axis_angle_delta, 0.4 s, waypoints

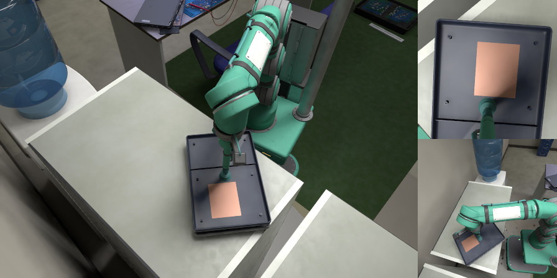R 549 99 35, 0 0 -100, 78 -63 0, 0. Camera 928 278 794, -49 -30 -81, -52 85 0

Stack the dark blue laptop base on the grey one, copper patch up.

position: 0.0 0.1 -1.6; rotation: 0.04 -0.91 0.41 0.4
